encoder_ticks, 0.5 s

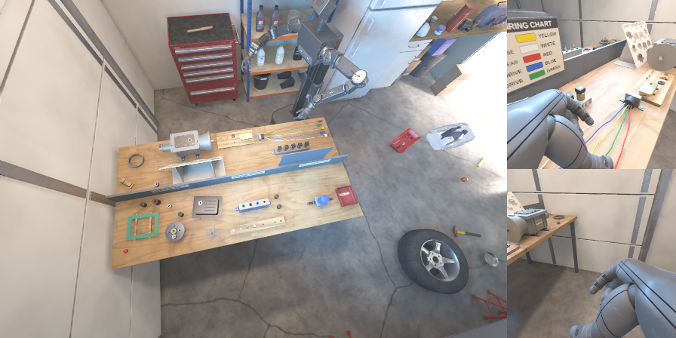R joints 16 52 -23 109 45 -48 68, 554 -245 189, 22 60 -77, 93 -36 -1, 30, tips 13 10 104, 12 69 105, 5 36 62, -8 34 55, -18 33 50. L joints 16 103 -58 127 -9 -28 160, 423 390 192, 42 -47 -78, -74 -67 0, 30, tips 13 -10 105, 12 -68 106, 5 -36 62, -8 -34 55, -18 -33 50. Torso joints 850. Base. Camera 1252 1053 1447, -21 -30 -93, -88 48 4
2234,2645,1786,3293,2554,1504,2818,30,13,10,104,12,69,105,5,36,62,-8,34,55,-18,33,50,2225,3224,1390,3491,1942,1731,3872,30,13,-10,105,12,-68,106,5,-36,62,-8,-34,55,-18,-33,50,850,0,0,2048

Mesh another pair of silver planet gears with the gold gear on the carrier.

2239,2642,1783,3285,2557,1505,2814,30,12,10,104,12,68,105,5,36,63,-8,34,55,-18,33,50,2221,3219,1399,3487,1952,1731,3861,30,13,-10,104,13,-68,106,6,-36,63,-8,-34,55,-18,-33,49,850,17,-9,2055
